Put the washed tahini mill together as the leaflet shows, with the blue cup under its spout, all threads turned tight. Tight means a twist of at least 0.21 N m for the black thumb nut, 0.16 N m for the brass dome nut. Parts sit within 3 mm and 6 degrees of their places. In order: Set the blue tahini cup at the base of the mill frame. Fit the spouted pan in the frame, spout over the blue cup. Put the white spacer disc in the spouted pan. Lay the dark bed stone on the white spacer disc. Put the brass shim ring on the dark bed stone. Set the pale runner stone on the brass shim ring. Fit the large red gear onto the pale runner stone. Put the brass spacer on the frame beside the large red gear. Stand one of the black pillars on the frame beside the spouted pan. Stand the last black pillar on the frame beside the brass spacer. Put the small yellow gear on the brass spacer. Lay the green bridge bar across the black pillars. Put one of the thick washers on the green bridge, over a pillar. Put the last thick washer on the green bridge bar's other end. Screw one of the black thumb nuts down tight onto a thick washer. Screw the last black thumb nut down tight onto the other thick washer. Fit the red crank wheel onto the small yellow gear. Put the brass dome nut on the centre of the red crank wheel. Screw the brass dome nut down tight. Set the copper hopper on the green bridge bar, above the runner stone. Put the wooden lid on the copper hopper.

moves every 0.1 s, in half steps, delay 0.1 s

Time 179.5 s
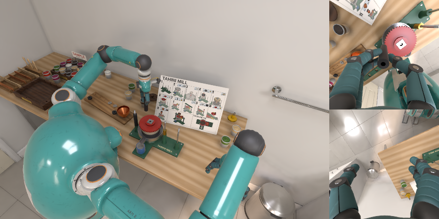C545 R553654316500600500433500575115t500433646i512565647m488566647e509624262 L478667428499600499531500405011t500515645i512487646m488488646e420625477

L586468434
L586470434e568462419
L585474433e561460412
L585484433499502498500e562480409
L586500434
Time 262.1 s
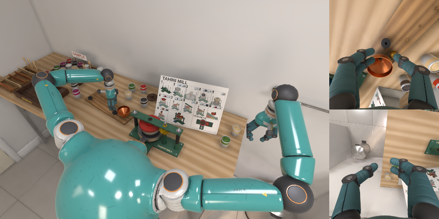C545 R598653363500600500405500530027t500477646i512521646m488522647e587624295 L420708460500600500501500600042t500530646i512471647m488472647e358632423

L488512508
hold
hold
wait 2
L500510500
L500522500
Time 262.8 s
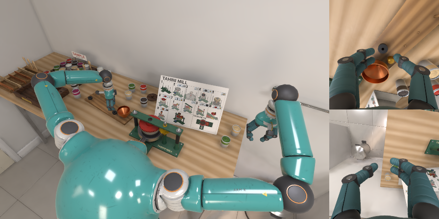C545 R598653363500600500405500530027t500477646i512521646m488522647e587624295 L418710462500600500498500600042t500530646i512471647m488471647e357633422

L502538499
L502548499
L499548498
L497538499
L500526500
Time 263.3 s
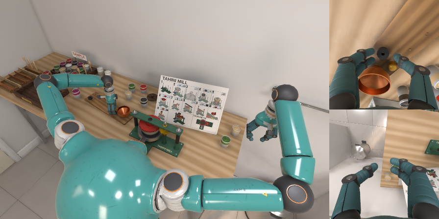C545 R598653363500600500405500530027t500477646i512521646m488522647e587624295 L418720462500600500498500600042t500530646i512471647m488471647e358637424

L500514500
hold
L500500500
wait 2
Lt500494500i500505500m500505500
hold
Lt500494500i500505500m500505500
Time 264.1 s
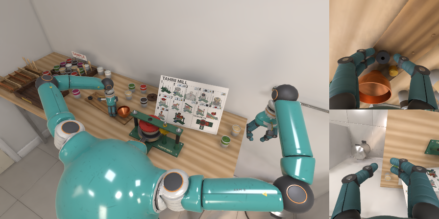C545 R598653363500600500405500530027t500477646i512521646m488522647e587624295 L418724462500600500498500600041t500530646i512472647m488472647e359638424

Lt500494500i500505500m500505500
Lt500494500i500505500m500505500
Lt500494500i500505500m500505500
Lt500499500i500505500m500501500
Lt500498499i500501499m500502499
